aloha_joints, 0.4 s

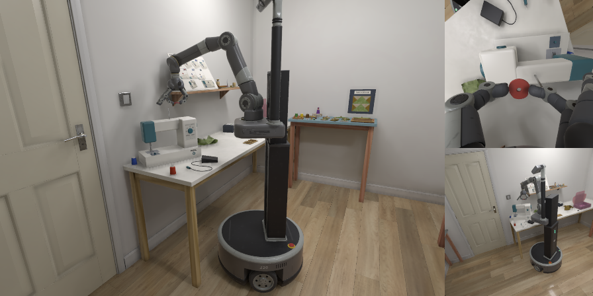R joints 36 18 19 92 -28 83 -68, 568 -183 385, 2 2 -100, 88 48 3, 35, tips 0 -30 158, 30 122 159, 0 28 160, -30 122 159. Torso joints 772. Base. Camera 139 1497 533, 7 -96 -27, -100 -6 -3
[0.623, 0.314, 0.329, 1.611, -0.496, 1.444, -1.194, 0.23, 0.000, -0.030, 0.158, 0.030, 0.122, 0.159, 0.000, 0.028, 0.160, -0.030, 0.122, 0.159, 0.772, 0.000, 0.000, 0.000]

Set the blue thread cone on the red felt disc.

[0.563, 0.443, 0.348, 1.475, -0.544, 1.455, -1.249, 0.24, 0.000, -0.031, 0.157, 0.030, 0.122, 0.159, 0.000, 0.028, 0.160, -0.030, 0.121, 0.160, 0.772, 0.000, 0.000, 0.000]
